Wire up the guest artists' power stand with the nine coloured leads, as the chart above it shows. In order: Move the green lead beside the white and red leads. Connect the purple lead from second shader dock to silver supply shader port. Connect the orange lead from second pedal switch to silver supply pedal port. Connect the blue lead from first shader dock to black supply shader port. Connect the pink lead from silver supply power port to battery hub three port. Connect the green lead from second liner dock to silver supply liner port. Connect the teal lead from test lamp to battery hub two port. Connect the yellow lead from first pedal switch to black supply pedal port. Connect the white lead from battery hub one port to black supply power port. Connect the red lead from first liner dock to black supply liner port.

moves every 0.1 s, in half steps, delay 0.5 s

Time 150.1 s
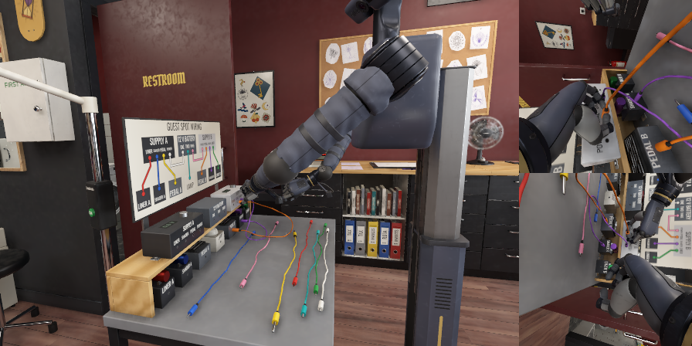C509 R528586574451568555422493438009t518530606i518564608m507543574r490540566l479539560e613493593 L477578540433569526474511404003t518466607i519442608m506455563r490457556l478459551e510522429

L486502498506498499500
hold
hold
hold
L488502499496500501500
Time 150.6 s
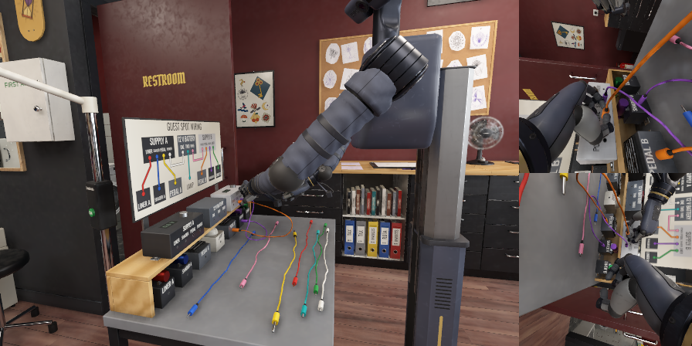C509 R528586574451568554422493438009t518530606i518564608m507543574r490540566l479539560e613493593 L476578541436567539475529408003t518466607i519442608m506455563r490457556l478459551e516530425

L486502500490500503500
L484502500481500506500
L482502502477498507500
L482502502479498505500
L484500500483498504500t502476483
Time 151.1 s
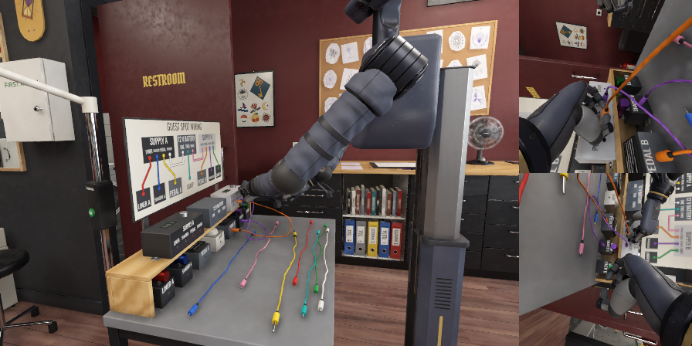C509 R528586574451568555422493438009t518530606i518564608m507543574r490540566l479539560e613493593 L476578541436567538475529408003t518466607i519442608m506455563r490457556l478459551e516530425

hold
hold
L486502498498500500500
hold
hold
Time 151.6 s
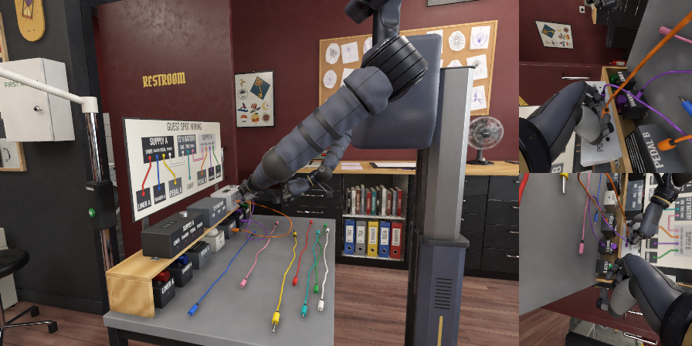C509 R529586574451568555422493438009t518530606i518564608m507543574r490540566l479539560e613493593 L475578541433569527474513404003t518466607i519442608m506455563r490457556l478459551e510522430

L490500499t500481488i503518488
L496500500t500493497i501507497
L498500500t500501500i500499500
L502500500t500502500i499498500
L504496499t500504501i499496500e494494499
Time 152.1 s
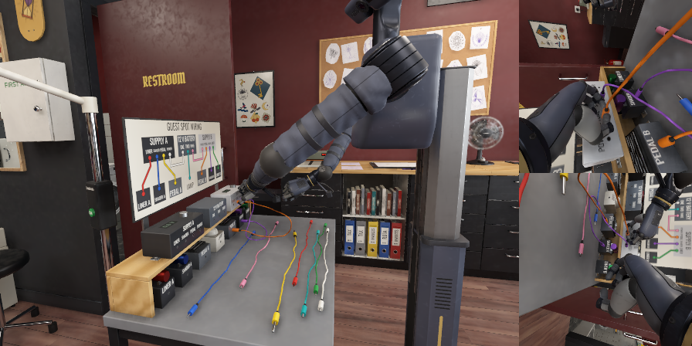C509 R529586574451568555422493438009t518530606i518564608m507543574r490540566l479539560e613493593 L475578541433569527474511404003t518466607i519442608m506455563r490457556l478459551e509521430

L509490495t500501500i500499500
L518480486500496500500t500502500i500497500
L530474473500490500500t500500499m500501505r500500503l501502503
L546472451500480498500m500502507r500502506l500502505
L553476430500472498500m500502508r500504505l500501503
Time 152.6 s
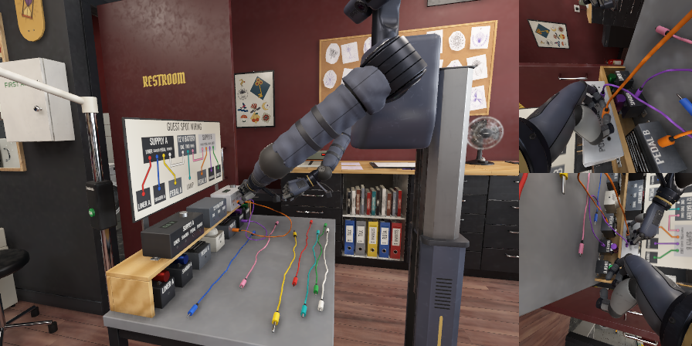C509 R528587574451568554422493438009t518530606i518564608m507543574r490540566l479539560e613493593 L475578541432569526474511404007t518469607i518440608m506455563r490457556l478459551e509521430

L543482415500466498500m500500506r500502505l500501505
L522490406500464498500r500501505e522532438
L500498401498464498500r500499503l501500504
L485506397498464498500m500500501r500500502
R499500496500502500500t500503499i501497499m500501499r500500499l500500499 L479510395498464498500
